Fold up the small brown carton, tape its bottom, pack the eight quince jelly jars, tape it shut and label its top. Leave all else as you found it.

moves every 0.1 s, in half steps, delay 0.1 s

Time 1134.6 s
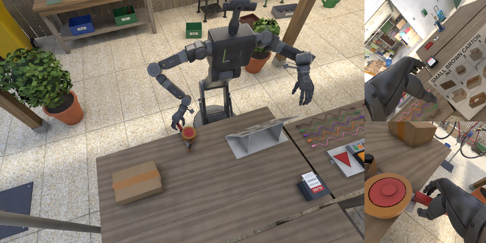C557 R479812439512597479414500449048t515517625i521581625m504581625r491531572l476530576e441725502 L661729434502597476495524597093t515507624i521399626m504399626r487398622l473401605e702730520

hold
hold
hold
R500498498
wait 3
Rt500514500i500493501m500492501
Rt499520499i502494501m499492500
Rt502528493i502487498m500488497
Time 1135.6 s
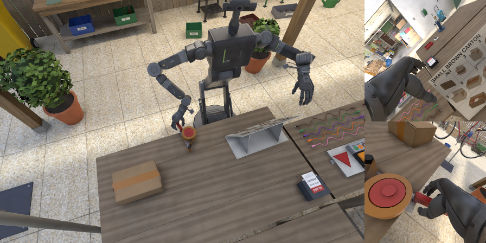C557 R479812439512597479414500449032t515528625i522576626m504575626r491531572l476530576e441725502 L661728434502597476495524597093t515507624i521399626m504399626r487398622l473401605e702730520

Rt504528491i501487498m500488496
Rt505527488i499487497m501488496
Rt504526487i499488497m501488496
Rt504526486
Ri499487497m500488495
Rt504525487
Rm500487495
hold
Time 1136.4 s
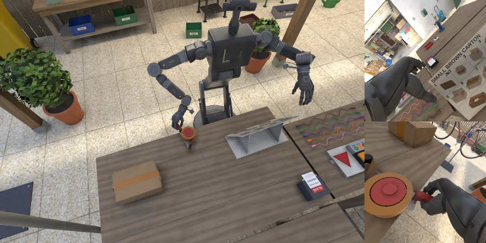C557 R479812439512597479414500449016t516540622i524571625m504572624r491531572l476530576e441725502 L661728434502597476495524597093t515507624i521399626m504399626r487398622l473401605e702730520

hold
R502476500
R502452500
R500424498
R501406496t505525487r500500499l503502501
R503394488r500501499
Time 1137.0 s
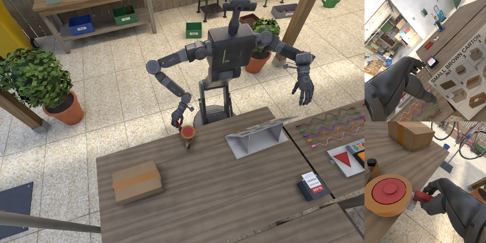C557 R479800439512597480414500449016t516540622i524571625m503571624r491531571l476530575e440716502 L661729434502597476495524597093t515507624i521399626m504399626r487398622l473401605e702730520

R506394475t504525487r501501499
R509416445499502498500r501501499l503501502
R512444418499504498500t503525487l502502503
R514474400l502502503
R516492393498502500500
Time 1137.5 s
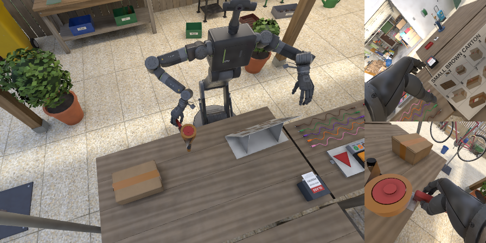C557 R481783424512597480413500451016t516540622i524571625m503571624r491532570l480531577e441718499 L661728434502597476495524597093t515507624i521399626m504399626r487398622l473401605e702730520

R516502391498502500500
R514502392496504499500
R516502393496504499500e555562435
R516502395496504499500e560548432
R516502393e565538429
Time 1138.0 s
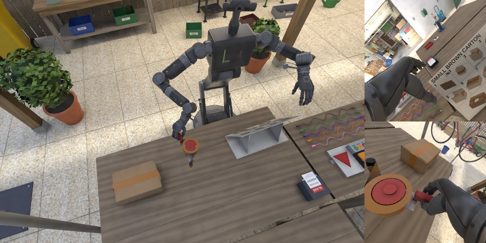C557 R484785397511597480412501453016t516540622i524571625m503571624r491532570l480532577e454738483 L661729433502597476495524597093t515507624i521399626m504399626r487398622l473401605e702730519

R514502394496504499500e568530432
R514502394e573520429
R513502396496504501500e575510430
R513500404e571500437
R511500420
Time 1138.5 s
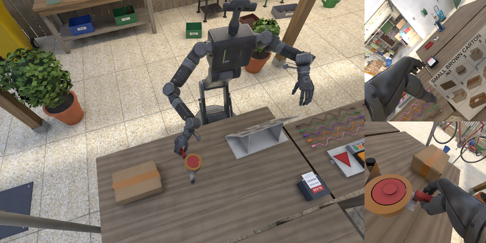C557 R488787371511598481411501455016t516540622i524571625m503571624r491532570l480532577e473742465 L661729433502597476495524597093t515507624i521399626m504399626r487398622l473401605e702731519

R507498440494502499500
R504498458
R501496478
hold
hold
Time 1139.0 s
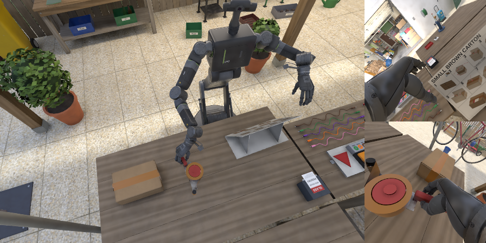C557 R489787361511597479410500456016t516540622i524571625m503571624r491532570l480532577e481741458 L661729433502597476495524597093t515507624i521399626m504399626r487398622l473401605e702730520

hold
hold
hold
R499494504
hold
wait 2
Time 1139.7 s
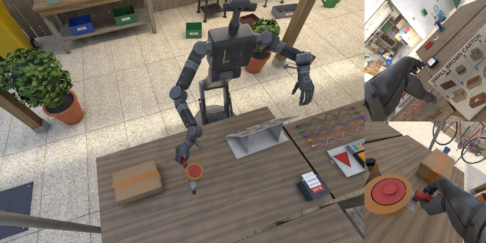C557 R489787361511597479410500456016t516540622i524571625m503571624r491532570l480532577e481741459 L661729433502597476495524597093t515507624i521399626m504399626r487398622l473401605e702730520

R500506502
R500518502
R501532502
R501540502
R500548502
